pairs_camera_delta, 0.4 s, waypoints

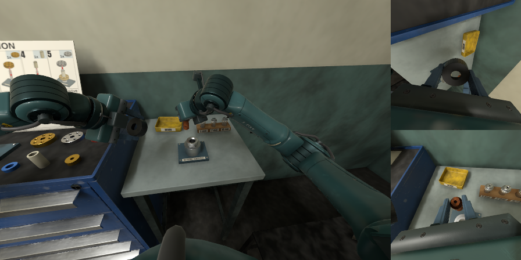R -34 -50 477, -39 15 91, 86 -30 42, 28. L -184 -8 406, 30 19 93, 17 -97 14, 56. Base. Head -7 37. Camera 395, 0 -80 -60

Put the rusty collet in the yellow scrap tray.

R: position x=-84 y=-51 z=+131 rotation rx=+0.3 ry=-0.1 rz=+0.2 grip=-27 | L: position x=+0 y=+0 z=-1 rotation rx=+0.1 ry=+0.1 rz=+0.0 grip=-10 | base forward=+0 left=+0 turn_left=+0.0
